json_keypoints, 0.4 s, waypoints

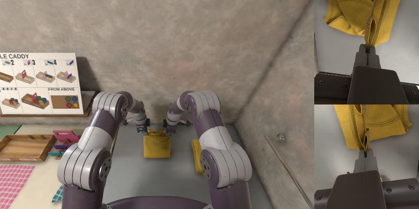R 512 -63 951, 0 14 -99, 100 0 0, 3. L 517 74 955, 0 -13 -99, -100 0 0, 6. Base. Camera 33 0 1668, 72 0 -70, 0 -100 0
{"right": {"points": [513.0, -79.4, 1069.5, 500.8, -63.1, 950.6, 524.1, -63.1, 950.5]}, "left": {"points": [516.2, 89.8, 1073.7, 503.5, 74.1, 954.7, 529.8, 74.1, 954.8]}, "base": [0.0, 0.0, 0.000]}

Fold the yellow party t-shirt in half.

{"right": {"points": [508.7, -79.2, 1071.7, 498.2, -62.9, 952.8, 519.4, -63.1, 952.8]}, "left": {"points": [511.1, 90.8, 1075.7, 499.4, 74.2, 956.6, 526.5, 74.0, 957.1]}, "base": [18.4, -0.1, 0.000]}
